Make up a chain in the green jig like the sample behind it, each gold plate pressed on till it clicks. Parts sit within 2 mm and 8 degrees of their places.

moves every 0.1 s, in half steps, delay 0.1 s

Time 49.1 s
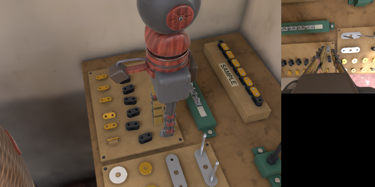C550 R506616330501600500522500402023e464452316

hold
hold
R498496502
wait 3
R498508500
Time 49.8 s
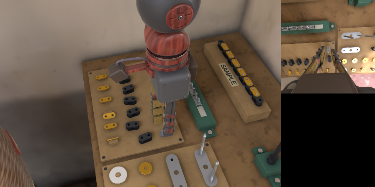C550 R505616330501600500522500402023e464452317

R500518498
R500516498
R500508500500500500477
hold
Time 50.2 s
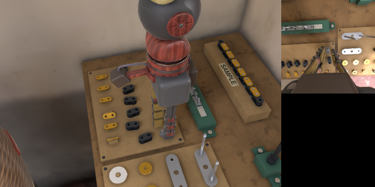C550 R506620330500600500522500402023e466454317

hold
hold
hold
R498498500
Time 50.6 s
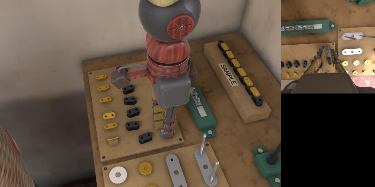C550 R506620330501600500522500402012e466455317

hold
hold
hold
hold
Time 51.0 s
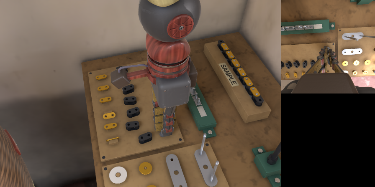C550 R506620330501600500522500403004e466455317

hold
hold
R498500500
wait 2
R498478500
R500460500502498500500
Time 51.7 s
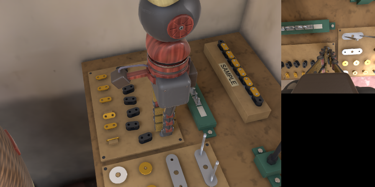C550 R506620330500600500522500403004e465454317

R509460506502478500500
R514474511500456500500
R525482516498442500500
R531486519500432500500
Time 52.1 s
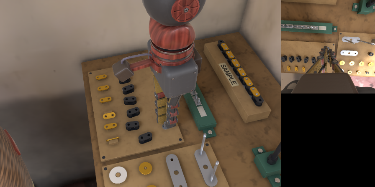C550 R508613332501600500543500410004e463451317

R534486522500424500500
R536486522500418500500
R536490522500414500500
R538494523502414498500
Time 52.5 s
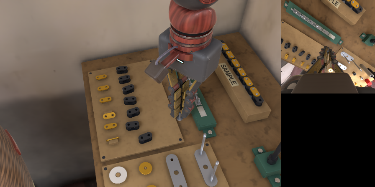C550 R517610337500600500590500456004e465452319

R536498522502418498500
R531500519500426498500
R525502516500436498500
R521506515500448498500
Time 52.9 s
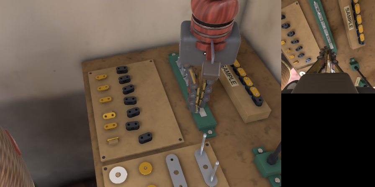C550 R525611342500600500600500510004e468456321

R510518508500470498500
R502530502
R498522500500498500500
hold
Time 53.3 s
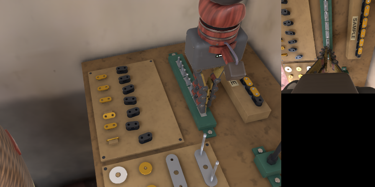C550 R526616343500600500597500523004e471460322

hold
hold
hold
R498498500
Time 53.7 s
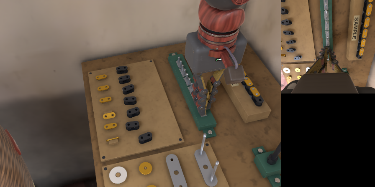C550 R526616343500600500597500524004e471460322

R498500500
R498502500
R498502500
hold
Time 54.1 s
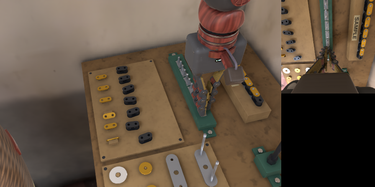C550 R527617343500600500597500524004e472461322

R496498499
hold
hold
R498498500500500500517
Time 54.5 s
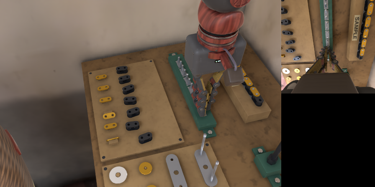C550 R526617343500600500597500524004e472460322

hold
hold
hold
hold
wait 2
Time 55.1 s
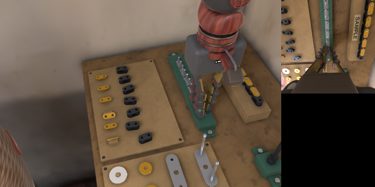C550 R527617343500600500597500524023e472461322

hold
R498486500
R498470500
R488464508500510500500
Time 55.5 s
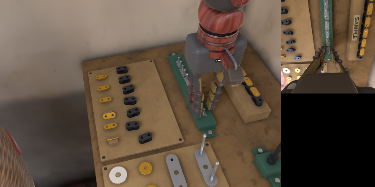C550 R527614343501600500597499523023e471459322

R467472521500530500500
R452482535500546500500
R444488543500554500500
R436490548500562500500
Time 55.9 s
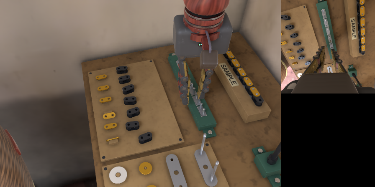C550 R518611349501600500600499493023e464454325

R429492552500570502500
R425494555500576500500
R418498558502582500500
R418500558502582500500
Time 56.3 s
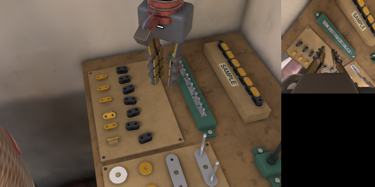C550 R499610363501600500576499435023e456451333

R422504557502578502500
R429508552502574502500
R436510548502568500500
R442510541502560500500
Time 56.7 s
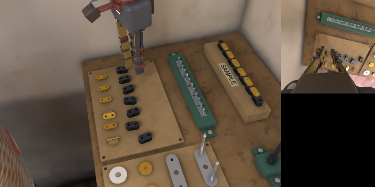C550 R484613375501600500533499406023e448450341

R449512536502552500500
R464514525502538500500
R484516509502518502500
R496512499
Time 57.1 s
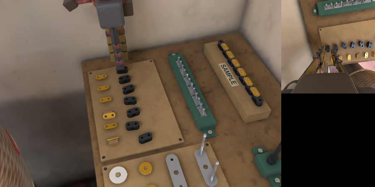C550 R478616379501600500511500401023e445452347

hold
R500498498
hold
hold
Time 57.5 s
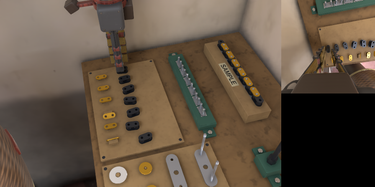C550 R478617379501600500511500401023e446453347

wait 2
R501496496
hold
R501498496
hold
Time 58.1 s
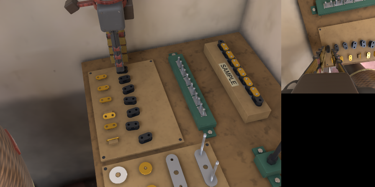C550 R478617379501600501511500401023e446453347

hold
R498504498
R498512498
R498514498
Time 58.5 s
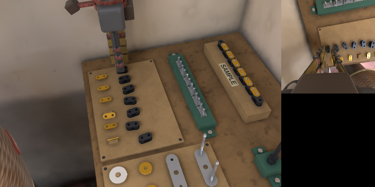C550 R478618379501600500511500401023e447454348

R500510498
R501504496
R501500496500500498487
R500498498
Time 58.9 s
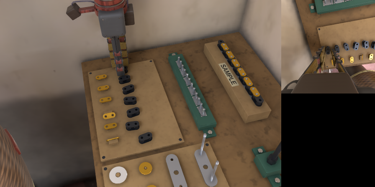C550 R478621379501600500511500401023e448456348

hold
hold
hold
hold
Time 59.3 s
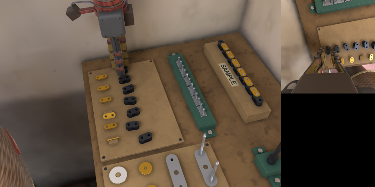C550 R478621379501600500511500401015e448456348

hold
R498496498500500500496
R498496498500500500505
hold
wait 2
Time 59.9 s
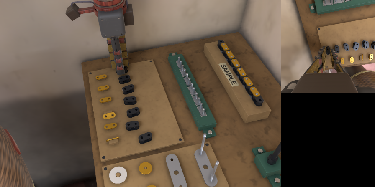C550 R478621379501600500511500401014e448456348

hold
hold
R500476498
R502458498502498500500
R515458499500480500500
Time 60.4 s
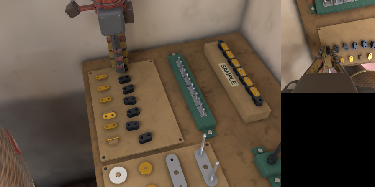C550 R479616379501600501512501401014e446452346

R529470500500462502500
R542478505500450502500
R546480504500442500500
R552482505500434500500
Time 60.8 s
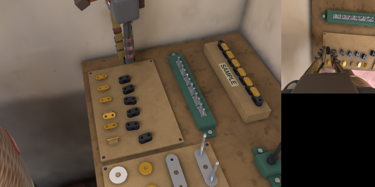C550 R487611380500600501546501411014e448451344

R556482506500426500500
R560484507500422498500
R562488507500418498500
R560492507500420498500
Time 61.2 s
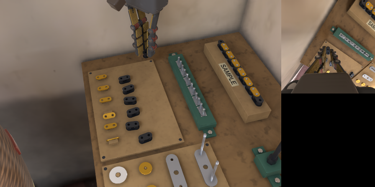C550 R499609382500600501587500451014e453453343

R558498506500424500500
R554502506500430498500
R548504504500436498500
R542506505500444498500
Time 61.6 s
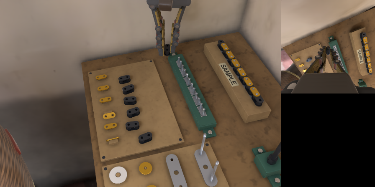C550 R511609384500600500600500501014e459458344

R534508503500454500500
R520512500500472500500
R506512499
R498506498
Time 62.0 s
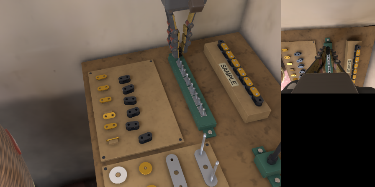C550 R517613385500600500597500524014e463462345

hold
hold
R498498498
hold
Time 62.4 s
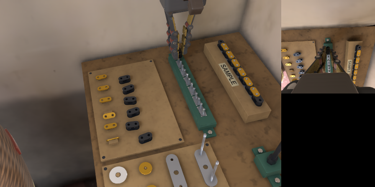C550 R516613385500600500597500524014e463462345

hold
R498498500
R498500500
R500504498
R500504498
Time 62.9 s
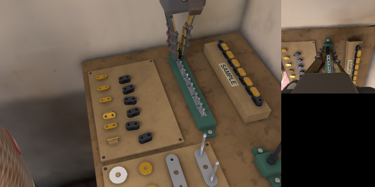C550 R516614385500600500597500524014e463463345

hold
R498498498
hold
Re513498507
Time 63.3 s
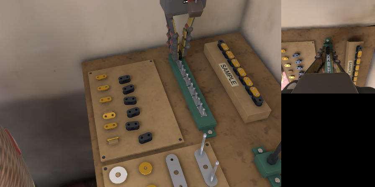C550 R516614385500600500597500524014e463463345

hold
hold
R500504498
R498510498
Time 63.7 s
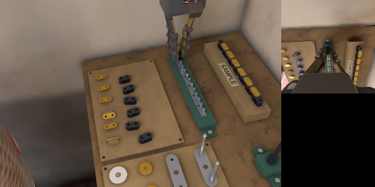C550 R516615385500600500597500523014e464463346

R498512498
R498508498502500498510
R498504498502500500509
R498498498500500500500
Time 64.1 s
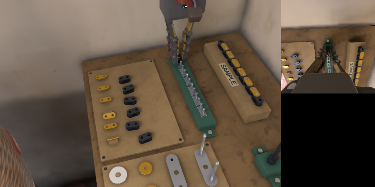C550 R516617385500600501597500523014e465465346

hold
hold
hold
R500494498
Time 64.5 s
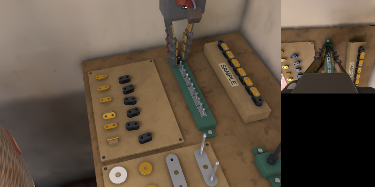C550 R516617385500600500597500523023e465465346

R500478498
R497462497500504500500
R481464492500520500500
R463478484500540500500
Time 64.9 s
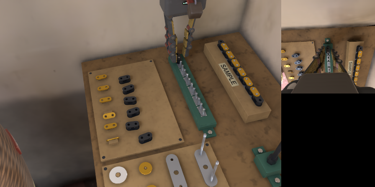C550 R515612384500600500598500517023e462460345

R451486479500556500500
R446488476500566500500
R440492473500574500500
R433496471500580500500
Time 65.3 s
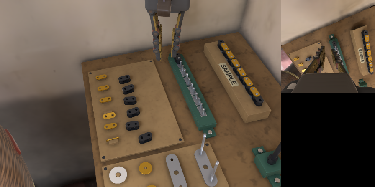C550 R503610379501600501595499470023e456454342

R431500471500582502500
R433504471500582502500
R436510472500578500500
R442510475500570500500
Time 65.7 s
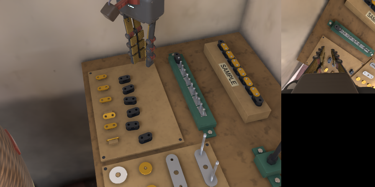C550 R491611374501600500567500425023e450450341

R449512479502560500500
R461514481502550500500
R476516487500530502500
R493514496
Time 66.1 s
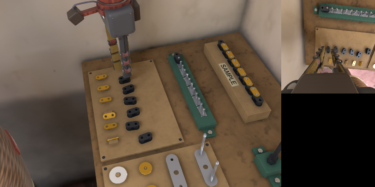C550 R480615370501600501529500404023e448450342

R498510498
R500502498
hold
hold
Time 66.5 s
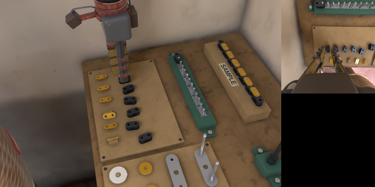C550 R480617370501600500529500404023e449452342

R500504498
R500514498500498500500
R500514498
R500508498
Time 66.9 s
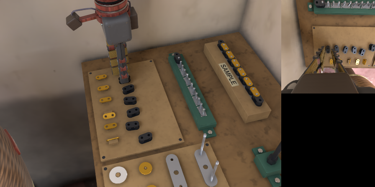C550 R481620370501600500530500405023e450454343

R500504498
R498502498502500500487
hold
hold
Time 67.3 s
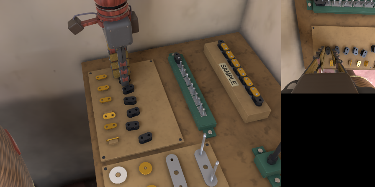C550 R480621370500600501530501405023e451454344

hold
Re510498512
hold
hold
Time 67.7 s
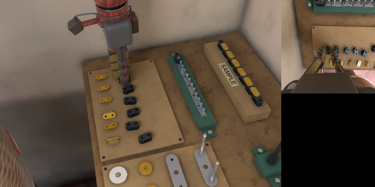C550 R480621370500600501530501405015e451454344

hold
R500498498500500498496
R500498498500500500505
R498498498500500500500
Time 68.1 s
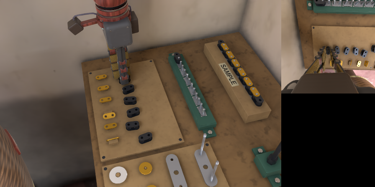C550 R481621370501600501530500405014e451454344

hold
hold
hold
hold
R499476496
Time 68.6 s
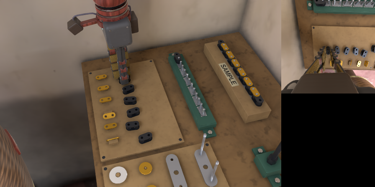C550 R480621370501600501530500405014e451454344

R503456497500496500500
R518456502500480500500
R536468504500460500500
R552476507500444500500
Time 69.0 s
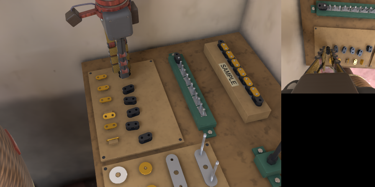C550 R483613371501600501540500408014e449449341

R558478508500436500500
R563482510500428500500
R567482510500420500500
R569486511500418500500
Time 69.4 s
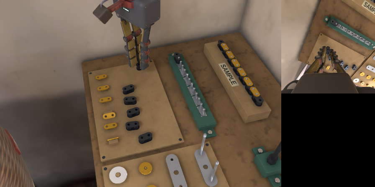C550 R498609373500600501584501446014e454451339

R572492509500418498500
R566498508500424498500
R558504508500430498500
R551508509500440498500
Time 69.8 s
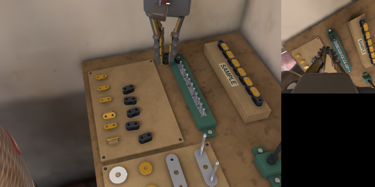C550 R512609376500600500600500500014e461456340

R541508507500450498500
R524512503500470498500
R506514499
hold
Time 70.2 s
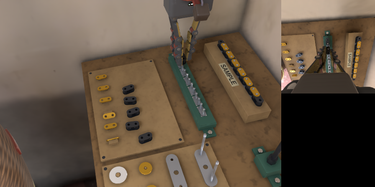C550 R518612377500600500597500524014e464460341

hold
hold
hold
R500500498
